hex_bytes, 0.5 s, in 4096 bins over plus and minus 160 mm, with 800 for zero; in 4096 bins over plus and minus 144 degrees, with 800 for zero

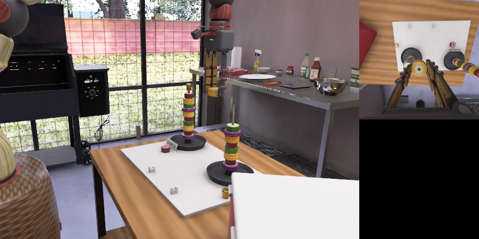R 117 179 949, -2 100 0, -51 -1 86, 42. Camera 487, 0 29 96, 100 -1 0

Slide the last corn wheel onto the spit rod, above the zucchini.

66A5977D9800800800BAD
